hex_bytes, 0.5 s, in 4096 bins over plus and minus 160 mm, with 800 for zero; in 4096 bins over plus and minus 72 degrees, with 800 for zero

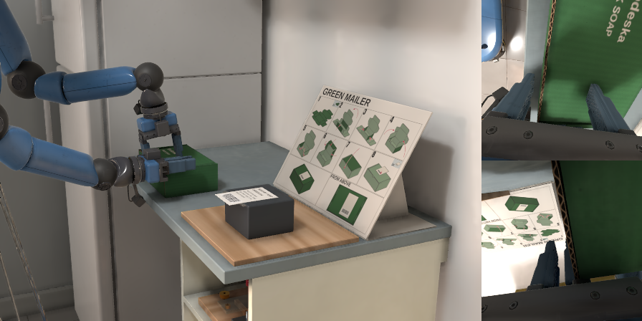R -130 420 1493, 90 -1 44, -44 -1 90, 14. L -199 431 1553, 14 99 6, 89 -15 43, 74. Base. Camera 1350, 0 27 96, 100 0 0

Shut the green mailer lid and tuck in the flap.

66E6577B480681E819B9684B9185AE7B6804801A79804801801
